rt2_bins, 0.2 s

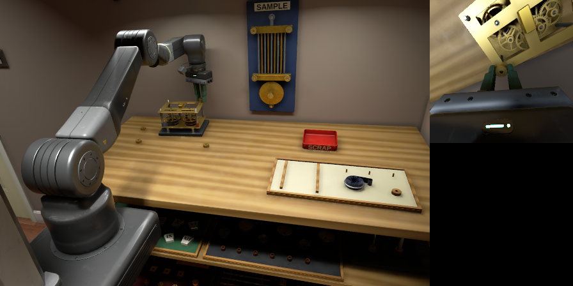R 827 -33 124, 0 0 -100, 37 93 0, 22. Base. Camera -379 -474 592, 84 28 -47, 27 -96 -8

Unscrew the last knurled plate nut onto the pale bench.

0 128 128 128 128 128 211 255 128 128 128
